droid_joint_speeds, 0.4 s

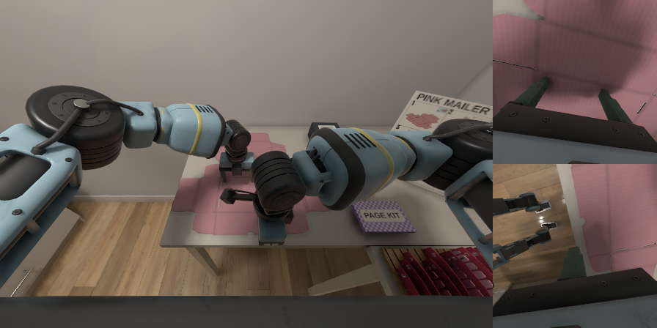R joints 113 23 -93 125 85 -88 13, 338 -47 104, -1 0 -100, 100 0 -1, 0. L joints 123 3 -126 69 111 -59 58, 566 29 16, 2 -1 -100, 0 -100 1, 96. Torso joints 413. Base. Head 0 48. Camera 189 0 517, 67 0 -74, 0 -100 0

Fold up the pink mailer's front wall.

[-0.08, -0.03, -0.11, -0.05, -0.15, 0.08, -0.01, 1.00, 0.01, 0.00, 0.00, 0.01, 0.00, 0.00, 0.00, 0.13, -0.003, 0.000, 0.000, 0.000, 0.00, 0.00]
